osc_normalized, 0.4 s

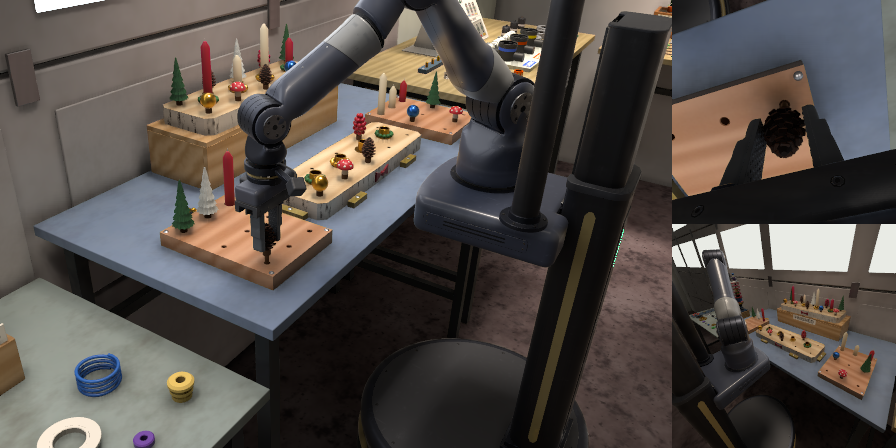R 308 473 81, 0 0 -100, 2 100 0, 35. Base. Camera -281 1282 680, 42 -76 -49, -86 -50 4

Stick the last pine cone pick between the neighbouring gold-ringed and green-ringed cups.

[0.123, -0.349, 0.197, 0.000, 0.000, 0.000, 0.43, 0.000, 0.000, 0.000]
